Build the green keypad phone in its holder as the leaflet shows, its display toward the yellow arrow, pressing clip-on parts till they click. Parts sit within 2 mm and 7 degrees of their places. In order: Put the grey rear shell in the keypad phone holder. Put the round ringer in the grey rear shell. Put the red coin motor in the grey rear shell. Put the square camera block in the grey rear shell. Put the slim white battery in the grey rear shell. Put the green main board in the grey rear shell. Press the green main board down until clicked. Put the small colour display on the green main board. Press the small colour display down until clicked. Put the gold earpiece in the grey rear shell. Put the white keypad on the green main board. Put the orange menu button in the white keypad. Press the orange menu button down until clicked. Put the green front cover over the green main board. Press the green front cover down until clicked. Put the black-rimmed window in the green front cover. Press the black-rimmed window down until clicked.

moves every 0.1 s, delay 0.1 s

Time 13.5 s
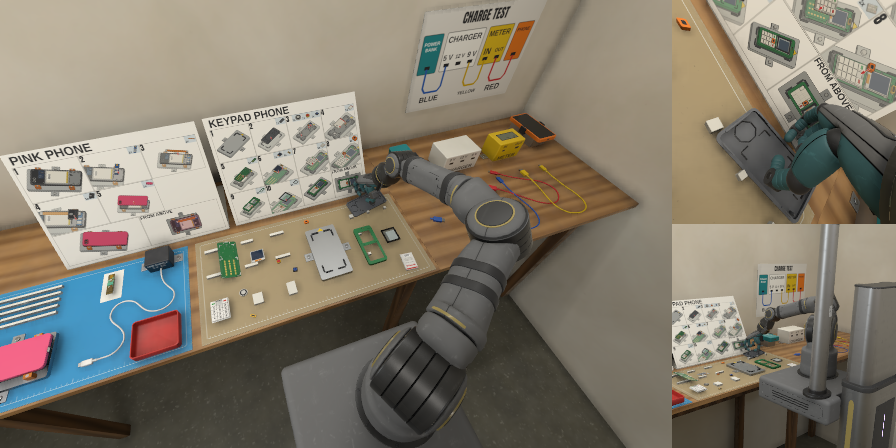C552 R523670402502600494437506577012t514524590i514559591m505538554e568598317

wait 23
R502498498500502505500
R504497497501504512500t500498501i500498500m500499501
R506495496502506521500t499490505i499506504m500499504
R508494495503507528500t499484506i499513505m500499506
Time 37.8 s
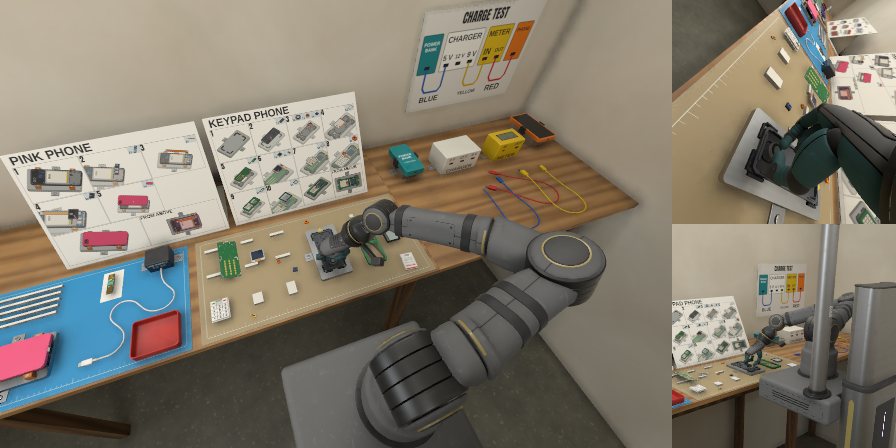C552 R499669347499598519400501492001t515528590i515547592m505536557e584596299

R500506500
hold
hold
hold
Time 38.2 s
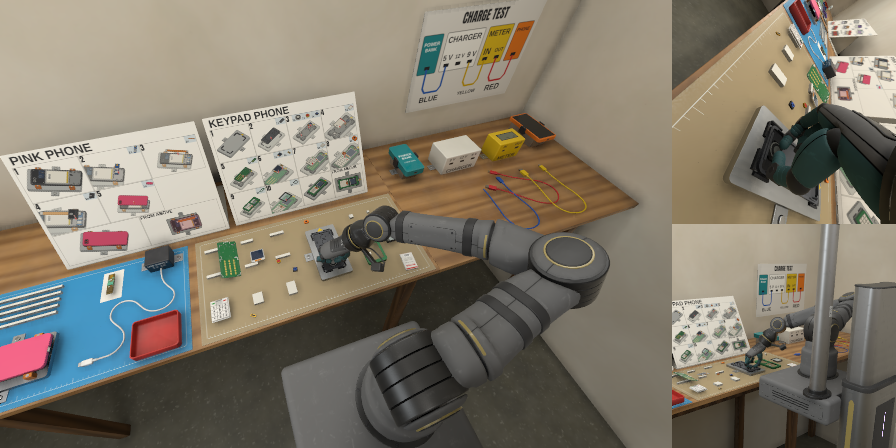C552 R499670347499597523400500492001t515528590i516547591m505536557e584596298

hold
hold
Rt500501500i500499500
Rt500501500i500500501
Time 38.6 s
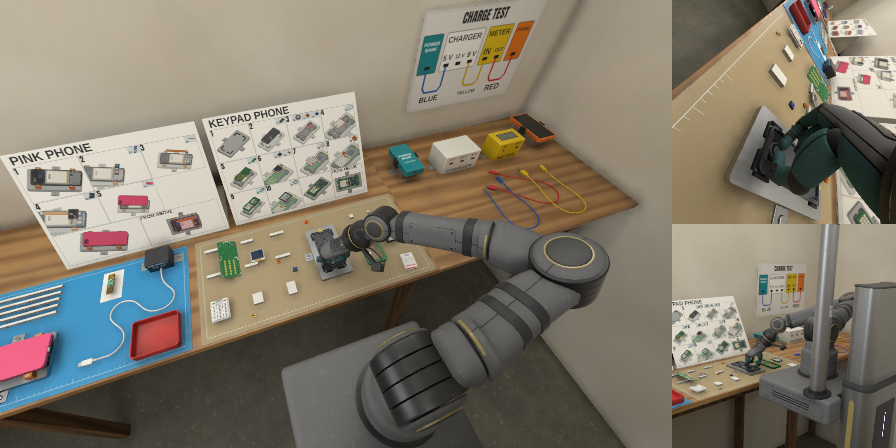C552 R499670347499597523400500492000t515528590i516546591m505536557e584596298

Rt500499500i500501500
Rt500498500i500502500
Rt500497500i500503500
R500500500t500496500i499505500
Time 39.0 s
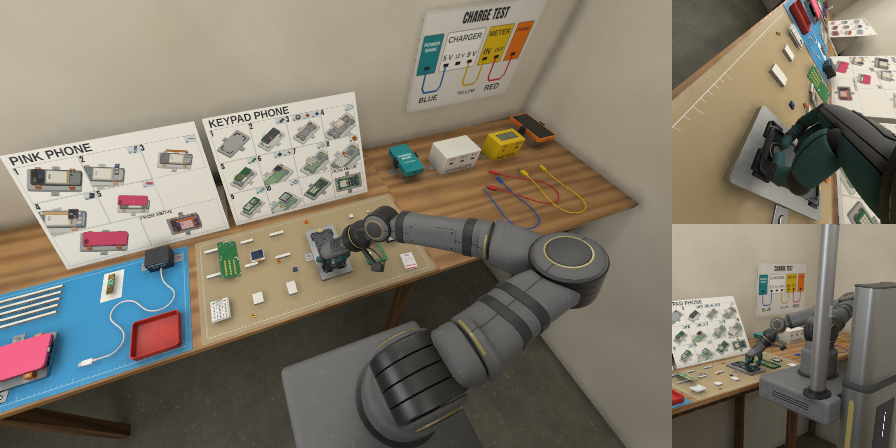C552 R499670347499597522400500492002t515527590i516548591m505536557e584596298

Rt500495501i499508500m500500503
Rt500497500m500500504
Rm500500505
hold
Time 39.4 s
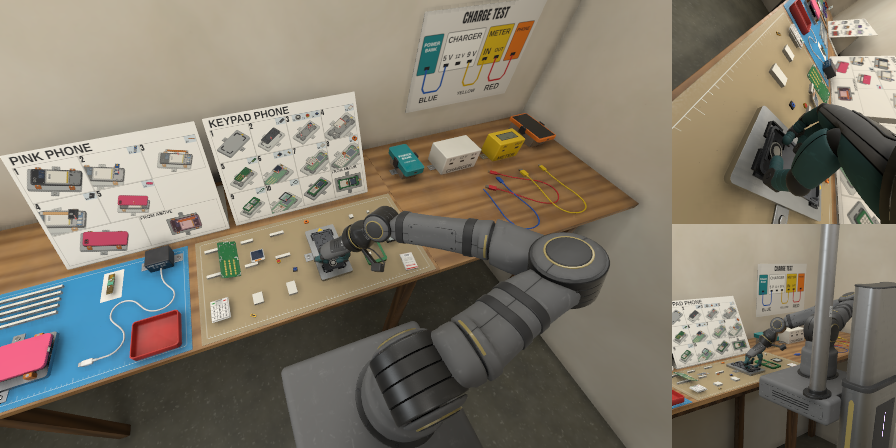C552 R499670347499597523400500492011t515523591i515555592m505536560e584596298

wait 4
R500499500
R500498500
R500497501
R500497501
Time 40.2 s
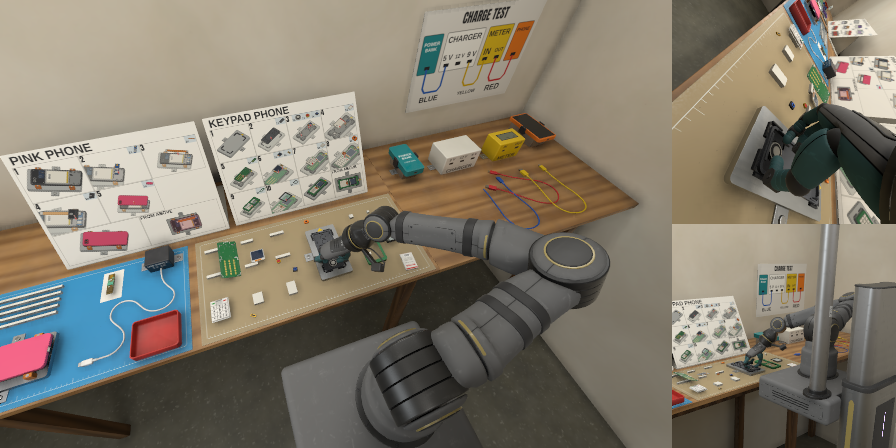C552 R499670347499597522400500492011t515523590i515556592m505536562e584596298

R500496501497500500500
R500494502491500499500
R500493504485500499500
R499493506481500499500
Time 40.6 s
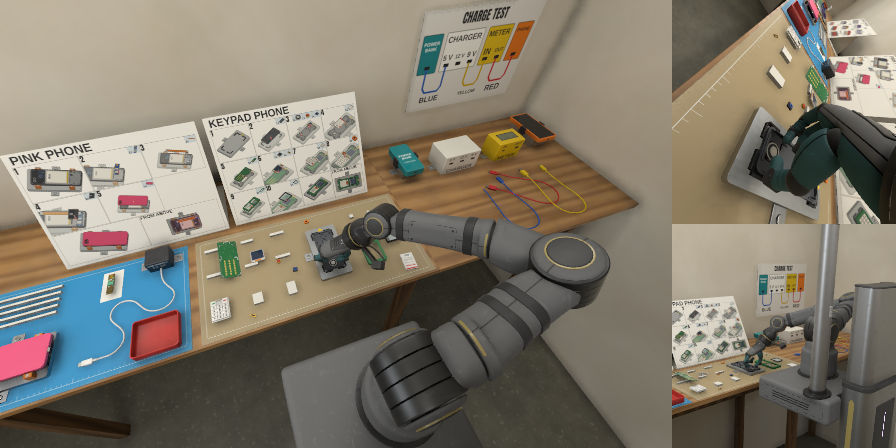C551 R503665360499598519400500492011t515523590i515556592m505536562e588592312

R499494506483500499500
hold
hold
hold
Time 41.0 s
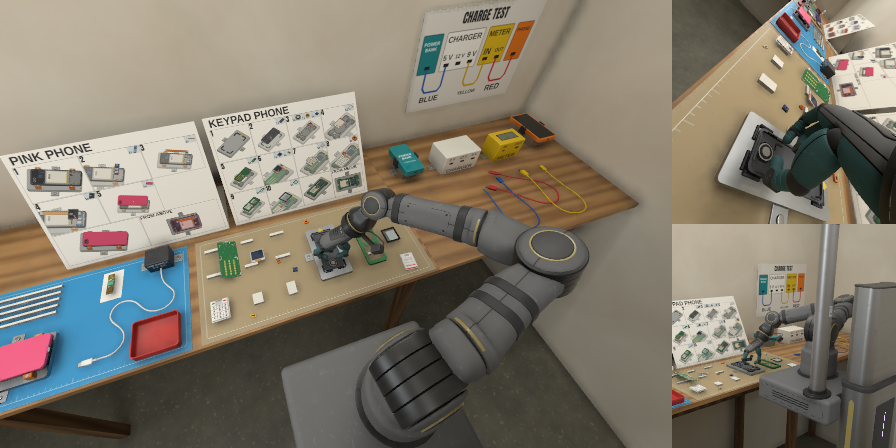C552 R499667348500600501400500492011t515523590i515556592m505536562e581599303

hold
R495496501500501500500t500502500i500498500
R488492501i500498499
R471492502500502500500i500499500
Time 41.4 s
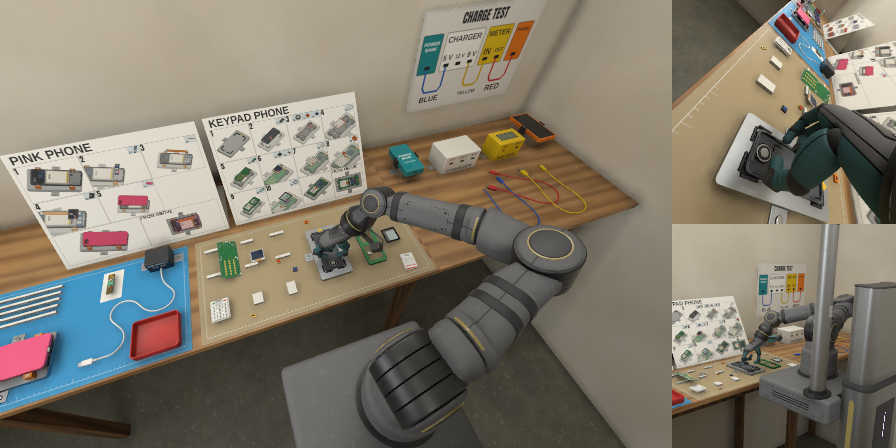C552 R498666348500600500400500493010t515523590i515555592m505536562e581599304

R455494503500503500500i500498499
R438497504500503501500i500500501e463491535
R429499505501504501500i500498500e454492538
R430503505501504501500i500500501e450494536
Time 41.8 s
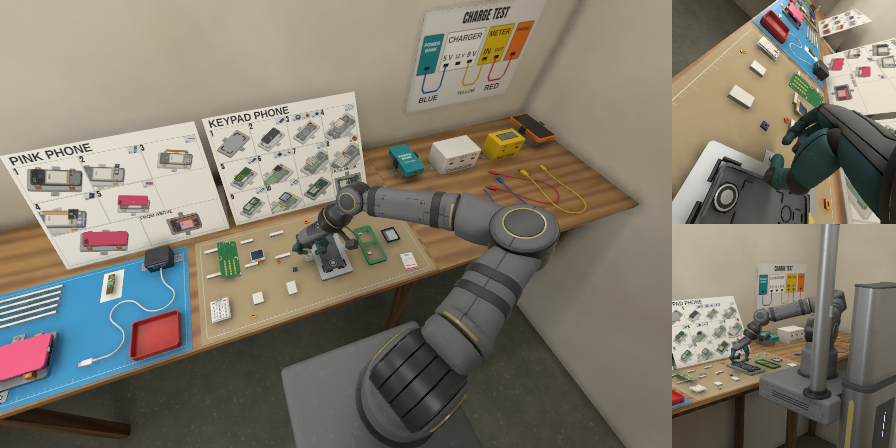C552 R482664349500600499400500496008t515525590i515554591m505536562e573595311

R437506504501504501500e452495530
R458512502i500501500e466500520
R478515501
R492512501
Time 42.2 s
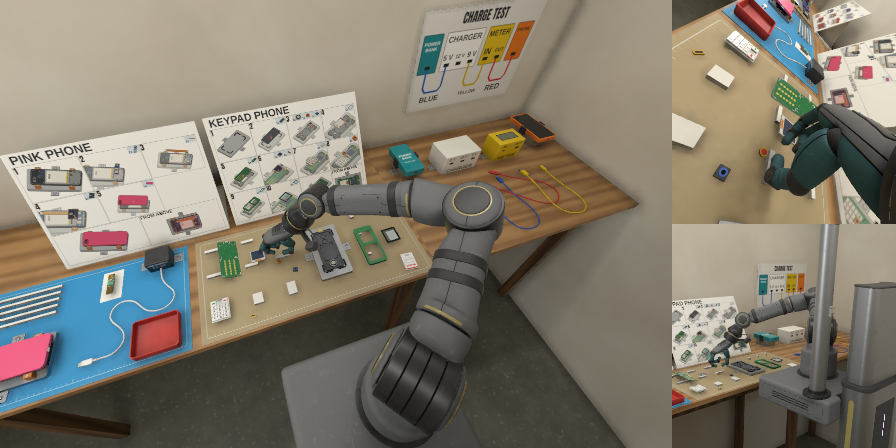C552 R463667350500600500400500499008t515525590i515554592m505536562e558594322

R498507500
hold
hold
hold
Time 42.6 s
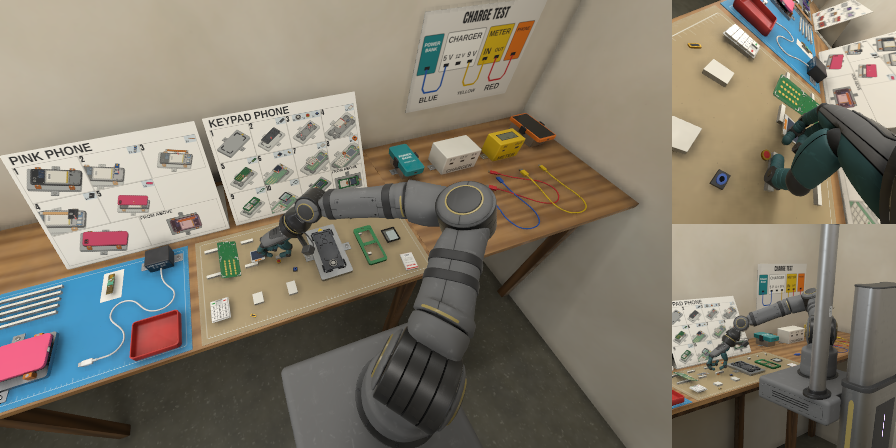C552 R462670350500600500400500500008t515525590i515555592m505536562e555595324

R501504499
R502509497
R502513497
R502512497500500499500
R501508499
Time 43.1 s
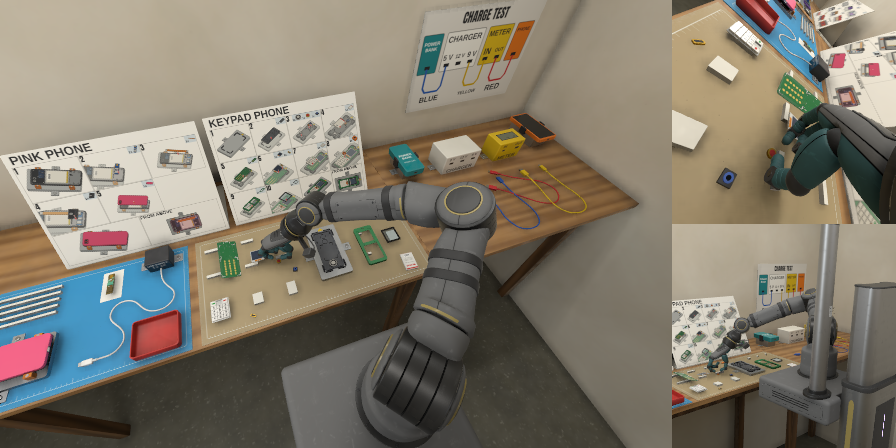C552 R463672350500600500400500500008t515525590i515555592m505536562e555595324

hold
R500501500
hold
hold
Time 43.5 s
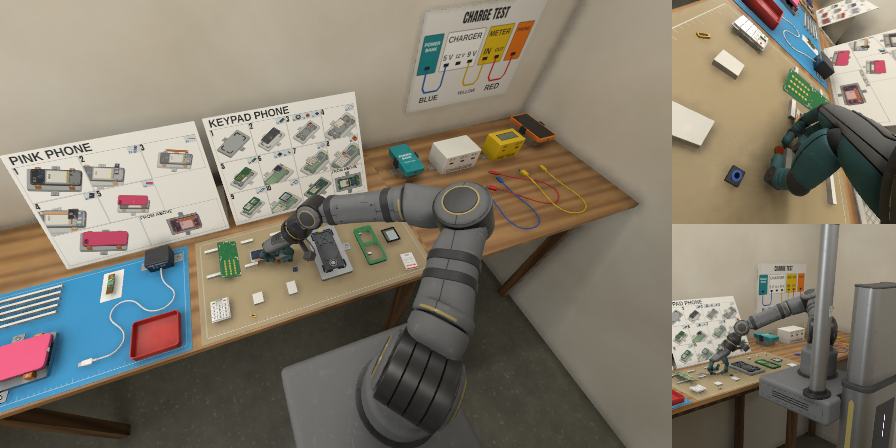C552 R463674349500600500400500500008t515525590i515555592m505536562e555596324

hold
Rt500504500i501495500
hold
Rt500504500i501495500
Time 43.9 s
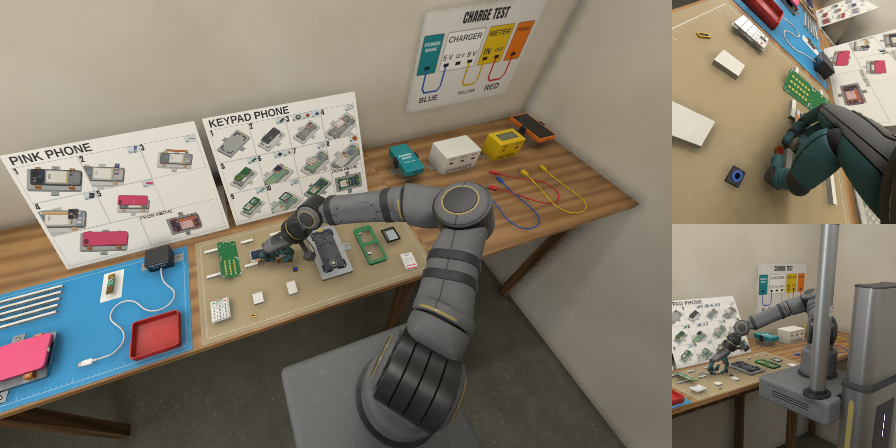C552 R463674349500600500400500500007t515525590i515554592m505536562e555596324

Ri500495500
Ri500495500
Rt500497500i500499500
Rt500500499i500498498m500500499
